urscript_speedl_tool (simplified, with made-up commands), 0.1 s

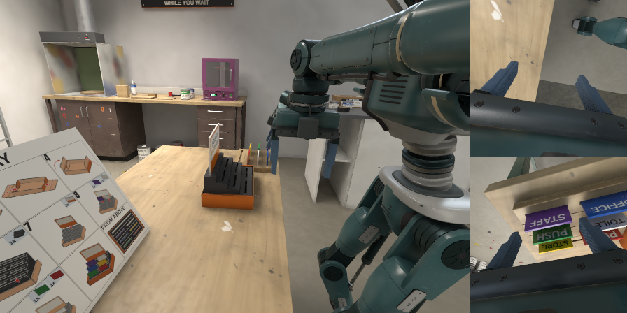R 160 318 1027, -33 94 4, -13 0 -99, 94. L 137 193 441, 1 100 0, 99 -1 -15, 94. Base. Camera 399, 1 36 93, 100 -2 0

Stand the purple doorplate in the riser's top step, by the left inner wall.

right: speedl(in_tool([0.021, 0.004, 0.074, 0.00, 0.00, 0.00]), a=5)
right: rq_move(37)
left: speedl(in_tool([0.000, 0.000, 0.000, 0.00, 0.00, 0.00]), a=5)
left: rq_move(36)
set_base([0.000, 0.000, 0.00])
